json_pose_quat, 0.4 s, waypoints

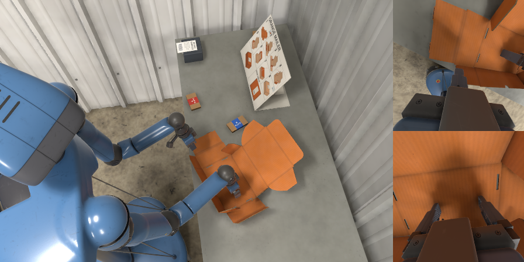R 557 -106 797, 16 0 -99, 4 -100 0, 92. L 480 139 871, 16 -24 -96, 4 -97 24, 0. Base. Camera 237 -561 2404, 17 44 -88, 88 -47 -6
{"right": {"position": [0.557, -0.106, 0.797], "rotation": [0.000, -0.997, -0.022, -0.079], "gripper": 0.092}, "left": {"position": [0.480, 0.139, 0.871], "rotation": [0.122, 0.989, 0.028, 0.078], "gripper": 0.000}, "base": [0.000, 0.000, 0.000]}

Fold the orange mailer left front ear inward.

{"right": {"position": [0.554, -0.107, 0.782], "rotation": [-0.012, -0.997, -0.021, -0.076], "gripper": 0.094}, "left": {"position": [0.419, 0.125, 0.828], "rotation": [0.102, 0.992, 0.023, 0.068]}}
